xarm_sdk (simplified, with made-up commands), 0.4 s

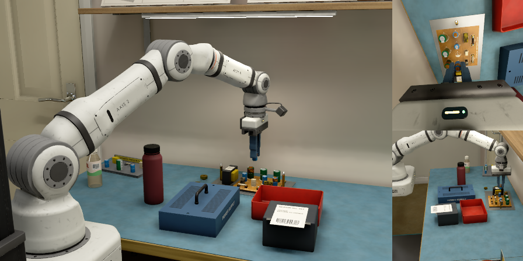R 732 -261 109, 1 0 -100, -99 10 -1, 15. Base. Camera -681 -627 546, 90 36 -24, 37 -93 -2
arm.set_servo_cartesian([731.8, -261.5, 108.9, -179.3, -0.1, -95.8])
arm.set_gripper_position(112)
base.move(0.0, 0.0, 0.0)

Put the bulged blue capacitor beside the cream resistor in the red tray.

arm.set_servo_cartesian([706.7, -273.9, 109.2, -179.8, -0.2, -95.3])
arm.set_gripper_position(1)
